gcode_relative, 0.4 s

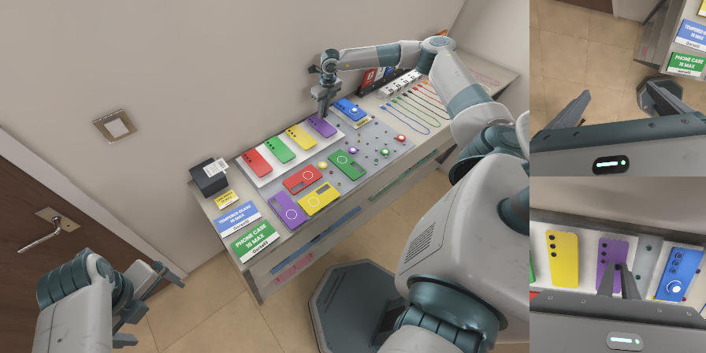R 612 -464 77, -1 0 -100, -34 -94 0, 15. L 542 481 253, 0 0 -100, 0 -100 0, 128. Base. Camera 270 375 866, 38 -43 -82, -81 -59 -6

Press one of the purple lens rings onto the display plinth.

T1 G91 G1 X29.8 Y11.4 Z-10.4 A0.0 B0.0 C0.0 S6.9
T2 G91 G1 X0.0 Y0.4 Z-0.2
